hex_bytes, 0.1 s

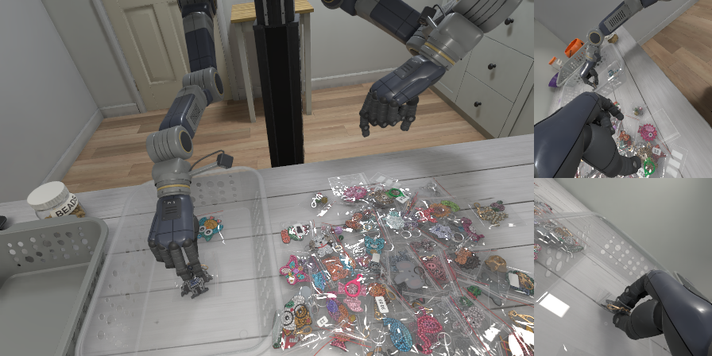R -187 472 309, 4 95 -31, 11 -31 -94, 0, tips 15 38 124, 24 52 126, 6 54 125, -10 42 59, -22 41 54. L 195 335 509, -2 100 0, 99 2 13, 42, tips 15 -8 124, 15 -85 126, 6 -44 75, -10 -40 66, -22 -39 59. Camera 502, -7 65 75, 99 11 0

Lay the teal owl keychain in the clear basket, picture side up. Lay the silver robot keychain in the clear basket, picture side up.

800800800800800800A8D80179180080C88B7FF8008688018007ED8108017F380A800800800800800800902800800800800800800800800800800800800800800800
